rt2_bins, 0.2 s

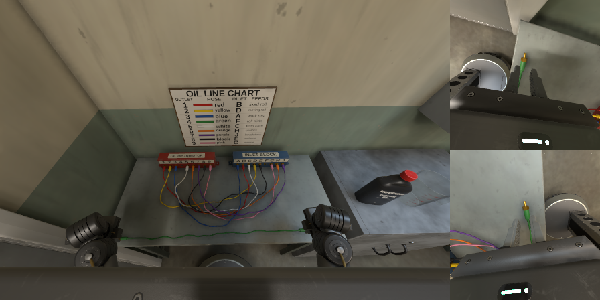R 294 -343 59, 11 -7 -99, -99 -8 -10, 21. L 260 435 59, 9 14 -99, 99 3 10, 21. Base. Head 0 50. Camera 127 0 771, 64 0 -77, 0 -100 0

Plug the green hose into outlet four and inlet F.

0 129 128 110 126 142 126 206 129 129 110 128 142 134 206 128 128 128 128 128
